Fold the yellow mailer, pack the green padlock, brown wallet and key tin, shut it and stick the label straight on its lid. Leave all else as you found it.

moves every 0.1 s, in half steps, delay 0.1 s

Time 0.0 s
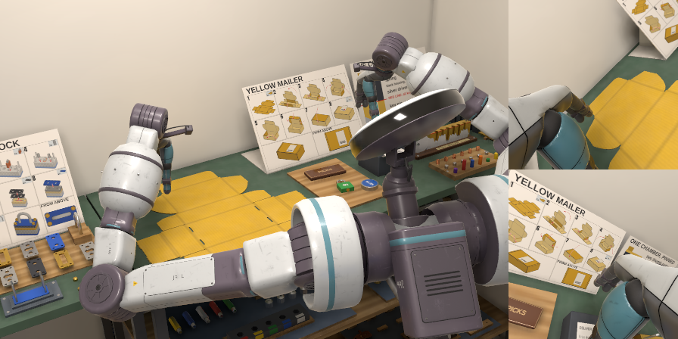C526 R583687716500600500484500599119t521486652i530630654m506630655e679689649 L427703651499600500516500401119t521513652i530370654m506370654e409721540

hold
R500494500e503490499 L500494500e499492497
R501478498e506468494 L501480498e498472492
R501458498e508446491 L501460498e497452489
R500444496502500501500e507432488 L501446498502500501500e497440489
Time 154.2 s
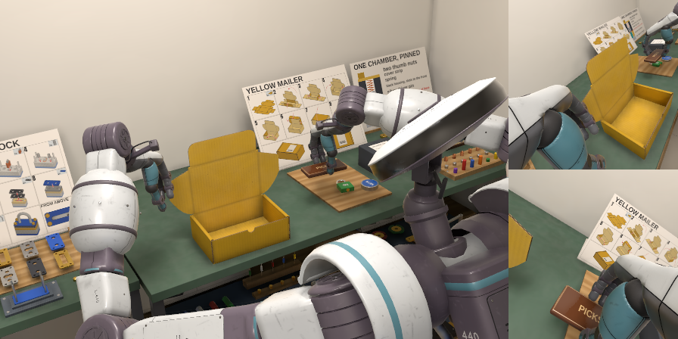C526 R544709668500600502462498592049t521523653i530591654m506592654e664671612 L434689593526597498493500400036t521470653i530414655m506414655e424708481

R469496385497496498500e491496504
R445496399e460496514
R422500414498496499500e430498522
R400500433e409498526
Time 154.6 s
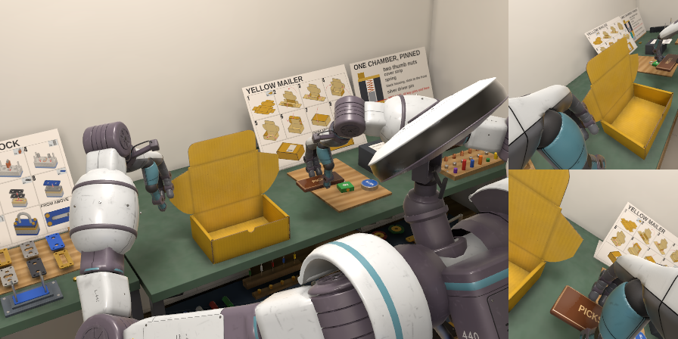C526 R538708646500600501459499591049t521523653i530591654m506592654e663671612 L435689593525597498492500400036t521470653i530414655m506414655e424708481

R391502445498496499500e394498524
R387500452e389498522
R390500451498496499500e387500516
R390500451e386498511
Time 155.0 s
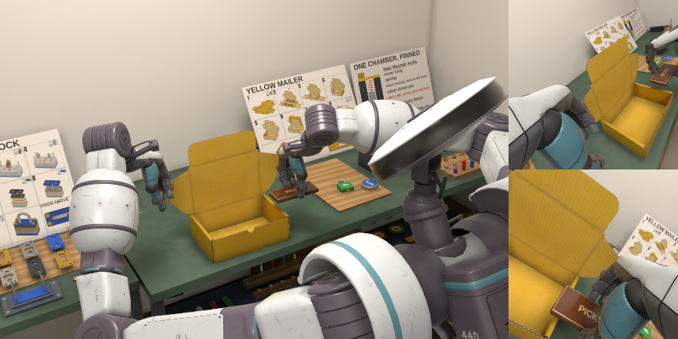C526 R517708634500600501458500591049t521523653i530591654m506592654e642670617 L434690593525597498493500400036t521470653i530414655m506414655e423708481

R392500452t503530493i499481496m500490497e389498505
R391506454e387500500
R396514457502498501500e395504495
R412544473e417520492
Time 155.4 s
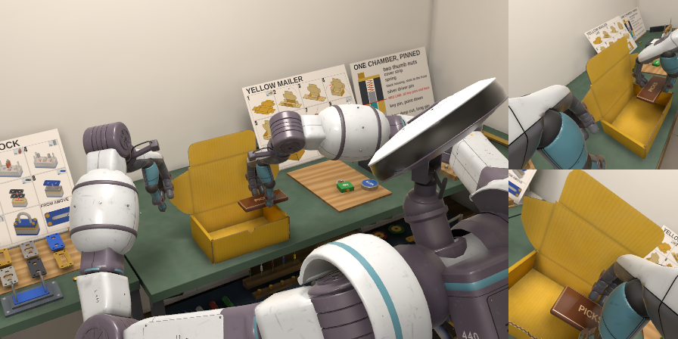C526 R495709625501600500457500590049t521523653i530591654m506592654e619670619 L434690593525597498492500400036t521470653i530414655m506414655e424708482

R438578492e445540492
R466608508499500502500e476556493
R486612513e494558494
R499590511e505546496
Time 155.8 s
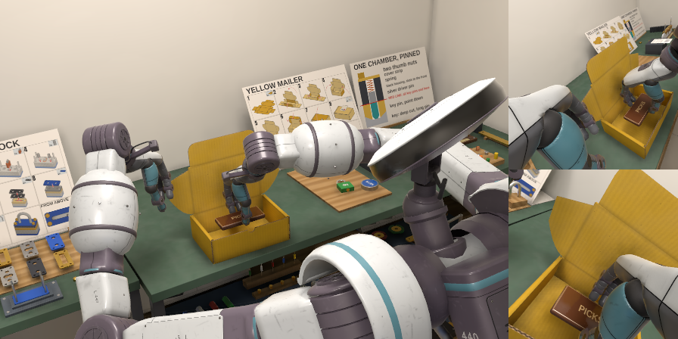C526 R481722622501600500456500590049t521523653i530591654m506592654e606676617 L434690593525597498493500400036t521470653i530414655m506414655e423708481

R501558505e506532497
R502526501e505516499
hold
hold
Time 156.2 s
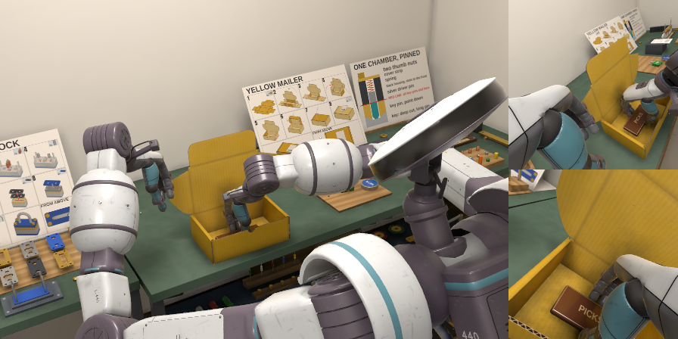C526 R480735623501600500456500590049t521523653i530591654m506592654e607683616 L434689593525597498493500400036t521470653i530414655m506414655e424708481

hold
hold
hold
Rt501515498i500490499m500495499
Rt501500500i500499500m500499500
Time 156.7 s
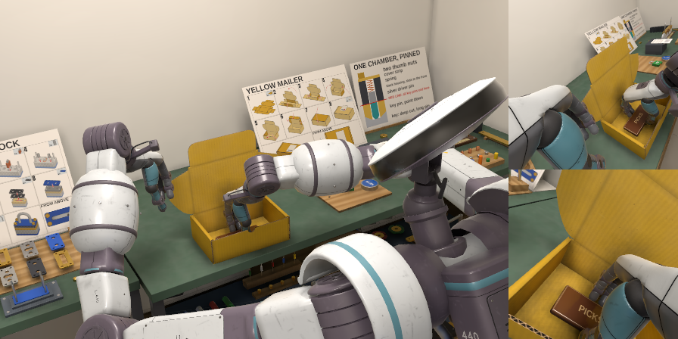C526 R481735623500600500456500590049t521523653i530591654m506592654e607683616 L434689593525597498493500400036t521470653i530414655m506414655e424708481

Rt500499500i500501500m500501500
hold
Rt500501500i500501500m500501500
Rt499500500i500501500m500501500
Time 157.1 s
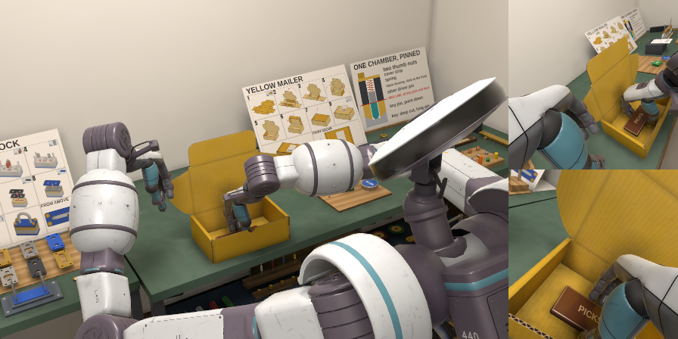C526 R481735623500600500456500590053t522520653i530593655m506593654e607683616 L434689593525597498493500400036t521470653i530414655m506414655e424708481

Rt500497500i500504500m500504500
hold
Ri500502500
hold
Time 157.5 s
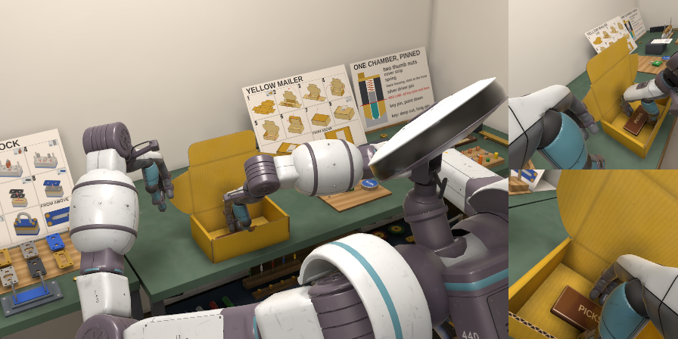C526 R481735623500600500456500590058t522518653i530597655m506596655e607683616 L434689593525597498493500400036t521470653i530414655m506414655e424708481

R501488498
R502466497
R502446497
R502440497t500501500e498466503
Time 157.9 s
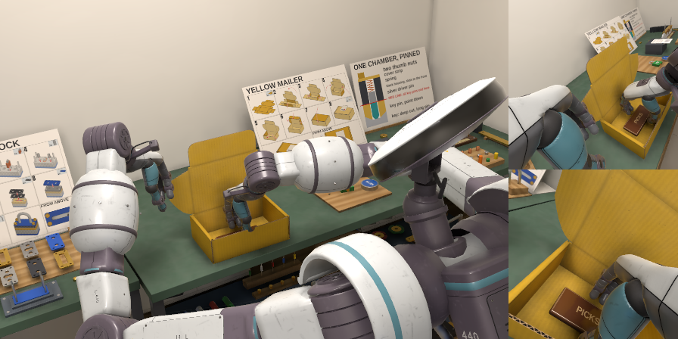C526 R481731623500600500456500590059t522517653i530597655m506597655e607682616 L434690593525597498493500400036t521470653i530414655m506414655e424708481

R507430492t500498500i500504500m500503500e500458504
R515410490t500494500i500507500m500507500e504448505
R535406495t500491500i500510500m500510500
R563420511m500507500
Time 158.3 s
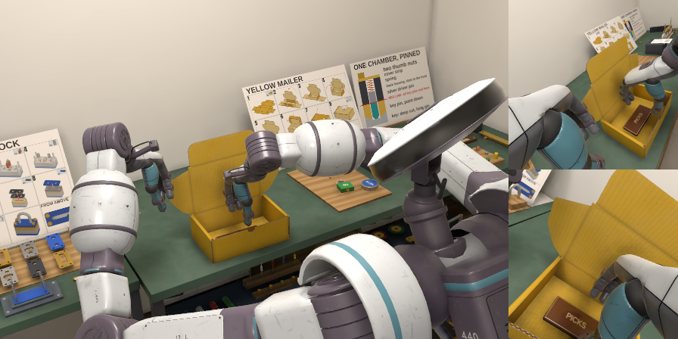C526 R483716621500600500456500590067t522514653i530602655m506602655e608675617 L434690593526597498493500400036t521470653i530414655m506414655e423708481

R587452525
R602474540e601488505
R607492543e610494501
R606496544e613498496
